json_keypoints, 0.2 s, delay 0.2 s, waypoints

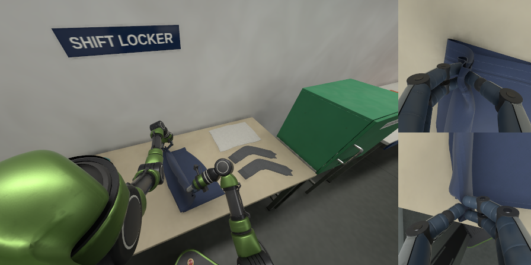R 375 209 989, -7 38 -92, 82 -50 -27, 0, tips 0 -9 143, 12 6 145, -12 6 144. L 597 572 888, -16 15 -98, 83 -51 -22, 0, tips 0 7 142, 12 -9 145, -12 -9 145. Base. Head 27 42. Camera 113 38 1675, 66 34 -67, 45 -89 0
{"right": {"points": [384.2, 163.1, 1099.8, 367.0, 214.1, 992.0, 383.5, 204.1, 986.5], "thumb": [0.0, -8.5, 143.0], "index": [11.5, 6.0, 144.6], "middle": [-11.5, 6.4, 144.4]}, "left": {"points": [617.0, 554.6, 1004.6, 605.8, 567.2, 885.4, 589.2, 577.5, 889.7], "thumb": [0.0, 7.1, 142.4], "index": [11.5, -9.3, 144.8], "middle": [-11.5, -9.4, 144.8]}, "base": [0.0, 0.0, 0.000], "head": [0.471, 0.734]}

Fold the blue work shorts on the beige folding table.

{"right": {"points": [382.3, 164.3, 1100.3, 365.8, 215.3, 992.4, 382.4, 205.4, 987.1], "thumb": [0.0, 12.1, 131.2], "index": [11.5, -9.8, 136.7], "middle": [-11.5, -9.1, 137.0]}, "left": {"points": [615.8, 555.9, 1004.7, 604.9, 568.2, 885.4, 588.2, 578.4, 889.7], "thumb": [0.0, -11.6, 131.0], "index": [11.5, 7.4, 136.7], "middle": [-11.5, 7.6, 136.8]}, "base": [8.5, -7.2, 0.009], "head": [0.470, 0.734]}
